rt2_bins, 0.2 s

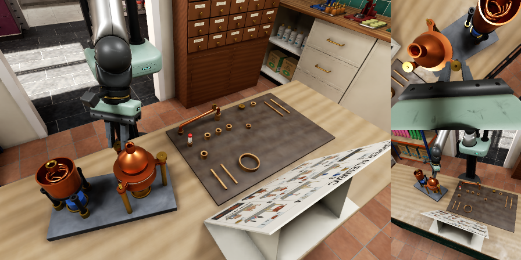R 624 -145 162, 24 -23 -94, -67 -74 0, 24. Base. Camera 1053 -181 588, -61 39 -69, 51 86 4

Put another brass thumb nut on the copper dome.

0 128 128 128 127 127 77 255 128 128 128
